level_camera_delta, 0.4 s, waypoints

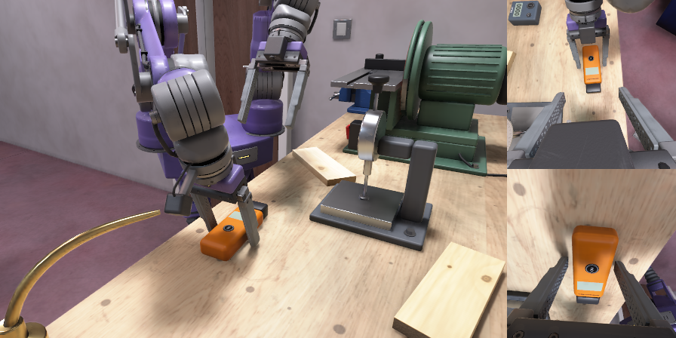R -40 311 469, 16 94 31, -88 -1 47, 68. L 19 154 581, -26 82 -50, -89 0 46, 80. Camera 328, -1 39 92, 100 2 0

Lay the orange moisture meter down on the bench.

R495452491500500500512
